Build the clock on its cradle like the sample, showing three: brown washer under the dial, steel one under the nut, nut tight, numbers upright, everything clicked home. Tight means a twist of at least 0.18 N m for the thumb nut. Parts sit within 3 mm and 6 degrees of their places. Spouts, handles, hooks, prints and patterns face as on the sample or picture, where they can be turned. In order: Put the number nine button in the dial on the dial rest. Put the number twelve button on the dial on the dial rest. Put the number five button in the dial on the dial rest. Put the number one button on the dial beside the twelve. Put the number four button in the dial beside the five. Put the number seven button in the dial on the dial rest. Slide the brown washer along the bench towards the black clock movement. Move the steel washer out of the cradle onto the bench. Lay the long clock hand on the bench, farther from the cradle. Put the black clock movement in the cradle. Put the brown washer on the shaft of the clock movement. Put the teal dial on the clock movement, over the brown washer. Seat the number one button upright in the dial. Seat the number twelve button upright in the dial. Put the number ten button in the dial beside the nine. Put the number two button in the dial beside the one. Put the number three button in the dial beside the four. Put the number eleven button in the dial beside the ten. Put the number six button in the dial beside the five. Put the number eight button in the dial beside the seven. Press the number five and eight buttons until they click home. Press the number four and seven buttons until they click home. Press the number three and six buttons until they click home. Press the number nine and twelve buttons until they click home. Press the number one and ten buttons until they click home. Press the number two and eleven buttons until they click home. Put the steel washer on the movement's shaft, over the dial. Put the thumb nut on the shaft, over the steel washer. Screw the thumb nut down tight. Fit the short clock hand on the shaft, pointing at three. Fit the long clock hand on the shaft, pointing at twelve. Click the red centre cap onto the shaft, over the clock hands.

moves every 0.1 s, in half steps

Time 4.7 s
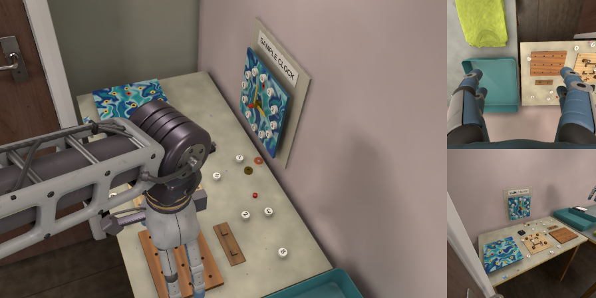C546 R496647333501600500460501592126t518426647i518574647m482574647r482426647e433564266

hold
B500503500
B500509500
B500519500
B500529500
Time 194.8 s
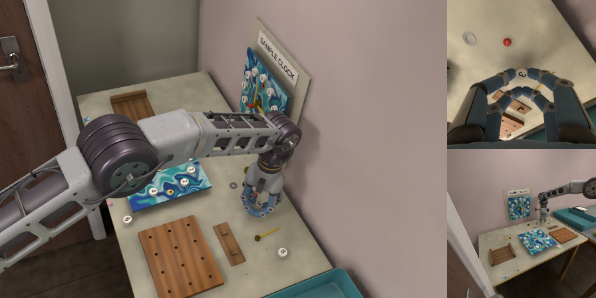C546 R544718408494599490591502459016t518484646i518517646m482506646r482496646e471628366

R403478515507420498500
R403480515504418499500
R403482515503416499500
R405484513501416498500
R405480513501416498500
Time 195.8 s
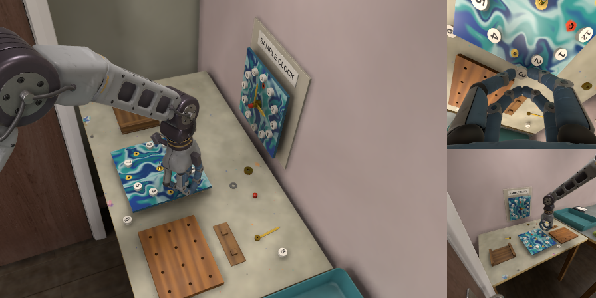C546 R497709416510599494556499583016t518484646i518517646m482506646r482496646e438590366

R465512505498468499500
R486514504500484500500
R495506503
hold
hold
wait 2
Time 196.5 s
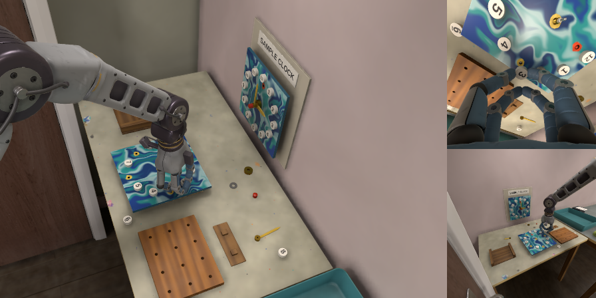C546 R492711417511599495542500591016t518484646i518517646m482506646r482496646e436589367

hold
R498502499498502499500
R494504498498506499500
R492506499500510500500
R494510500
R497512501
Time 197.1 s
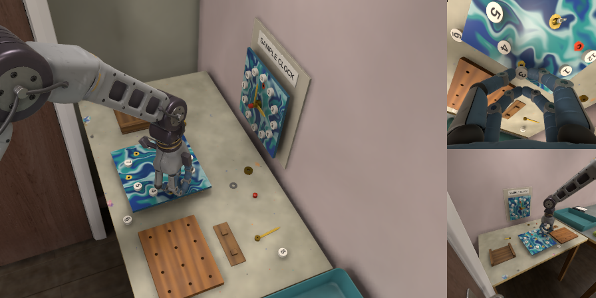C546 R491712417511599494547500589016t518484646i518517646m482506646r482496646e436589367

R500514500
R500512500
R500512500
R500510500
R500510500
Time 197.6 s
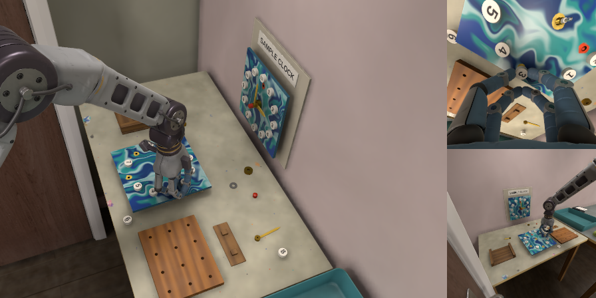C546 R491715417511599494546500589016t518484646i518517646m482506646r482496646e437590368

R500510500t500508497i500487495m500488494r500513493
R500508500t500503499i500495499m500495498r500505498
R500506500t500499500i500501500m500501500r500499500
hold
Rt500499500i500501500r500499500
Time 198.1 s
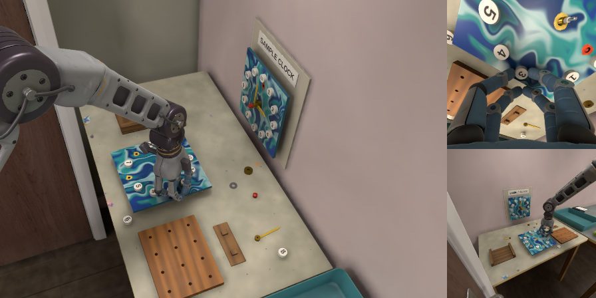C546 R491717417511599494546500589019t518483646i518518646m482508646r482494647e437591369

Rt500499500m500501500
Rt500497500i500502500m500502500r500498500
Rt500493500i500507500m500508500r500493500
Rt500491500i500510500m500512500r500488500
Rt500494500m500512500r500486500
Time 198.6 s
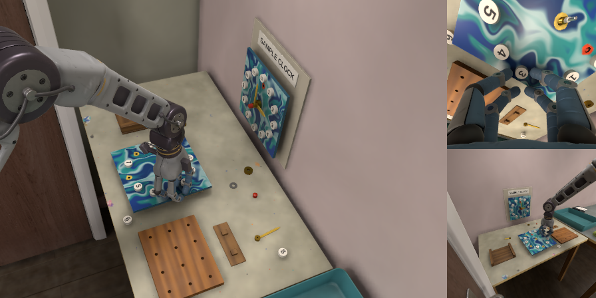C546 R491717417511599494546500589028t518478646i518522646m482512646r482490647e437591369

Ri500506500
hold
Rt500502500i500499501
Rt500504501i500497501
hold
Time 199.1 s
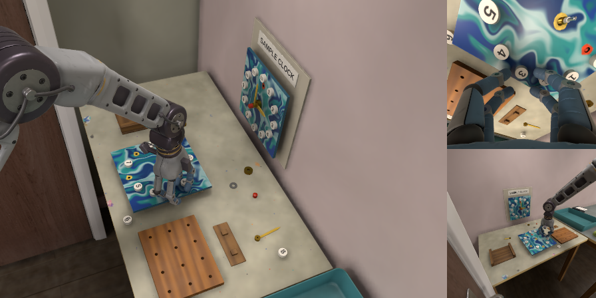C546 R491717417511599494546500589036t518476646i518528647m482522646r482478647e437591369

Rt500502500i500495500
Rt500503499i500495499m500496499r500503499
Rt500507497i500490497m500491497r500509497
Rt500499500i500497500m500501500r500499500
Ri500500501m500503501
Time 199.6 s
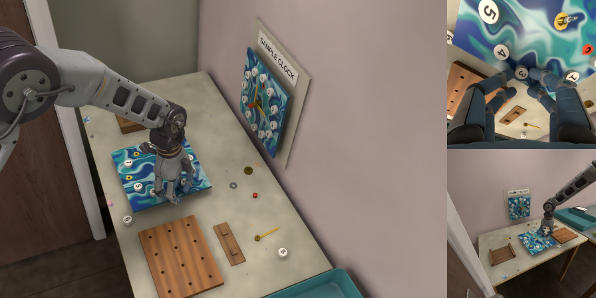C546 R491717417511599494546500589022t518482645i518520645m482517645r482483645e437591369

Rm500505502
Ri500502501
R501494498500502500500
R501484496500504500500i500502500
R502478480502508501500i500501500
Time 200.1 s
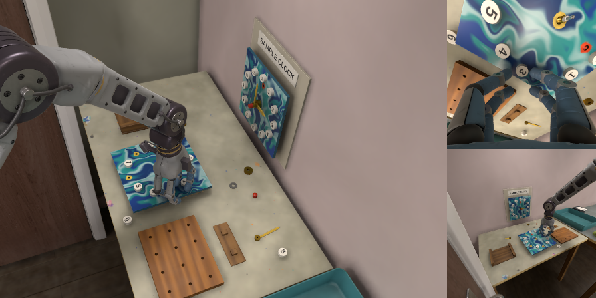C546 R491715416511599494548500588029t518477646i518522647m482522647r482478646e437590368

R507484446503516503500
R513492409505522504500
R517502383504528506500
R517504371506532506500
R518506365506536506500
